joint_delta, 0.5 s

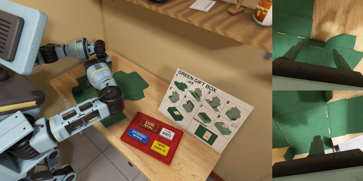R joints 122 20 -98 97 92 -83 90, 495 -53 112, 1 0 -100, -24 -97 0, 0. L joints 110 7 -78 47 76 -92 115, 658 90 91, 1 0 -100, 97 -24 1, 90. Torso joints 387. Base. Camera 122 -731 902, 50 47 -72, 69 -72 0

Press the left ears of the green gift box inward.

R523366488613432497754501 L480499498497489517498500 T498 B500500500
